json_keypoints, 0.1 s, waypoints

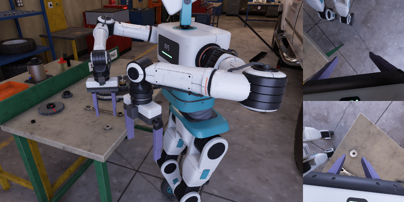R 428 -36 84, 0 -1 -100, 96 -28 0, 64. L 363 298 137, 1 1 -100, -33 94 0, 128. Base. Camera 533 839 605, -31 -83 -47, -94 35 -1
{"right": {"points": [428.1, -34.4, 204.3, 387.6, -23.7, 84.2, 468.5, -47.5, 84.4]}, "left": {"points": [362.8, 297.0, 256.5, 339.1, 367.5, 136.8, 387.7, 227.8, 136.2]}, "base": [0.0, 0.0, 0.000]}

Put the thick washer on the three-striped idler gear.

{"right": {"points": [428.0, -35.3, 184.3, 387.6, -23.5, 64.3, 468.5, -47.7, 64.4]}, "left": {"points": [362.4, 297.2, 256.6, 338.7, 367.7, 136.8, 387.4, 228.0, 136.3]}, "base": [0.0, 0.0, -0.001]}
